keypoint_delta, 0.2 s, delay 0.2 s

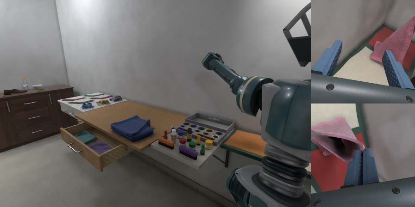R 929 279 729, 33 86 38, 57 -50 65, 3. L 762 282 937, 91 36 -19, -21 0 -98, 66. Base. Camera 1403, 0 29 96, 100 1 0

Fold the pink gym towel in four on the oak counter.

R496445495508494509512486513 L500500500
